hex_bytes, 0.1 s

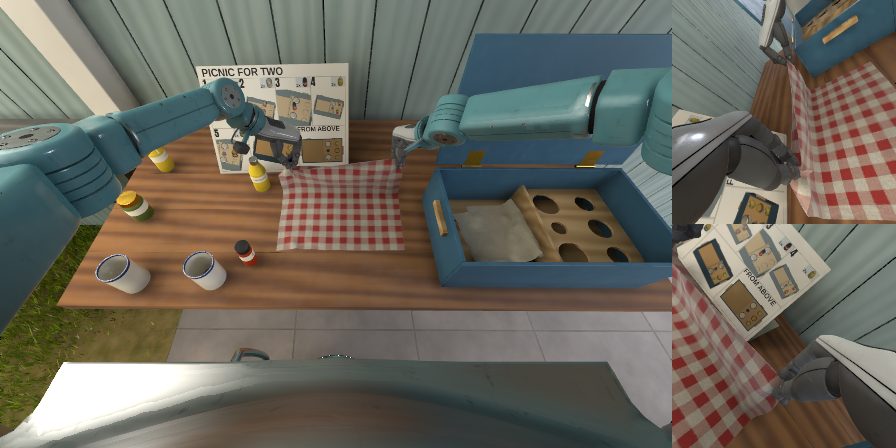R 162 481 496, 0 100 0, -26 0 97, 0, tips 15 48 124, 23 54 127, 3 46 125. L -119 481 498, 0 100 0, -89 0 -46, 0, tips 17 -40 124, 22 -52 126, 5 -38 120. Base. Head 0 57. Camera 627, 0 84 54, 100 0 0

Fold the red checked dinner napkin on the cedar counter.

80280280480B806808FE68008008008008008008008008007FD7FE807800800800FFF800800800800800800800800800800800800800800
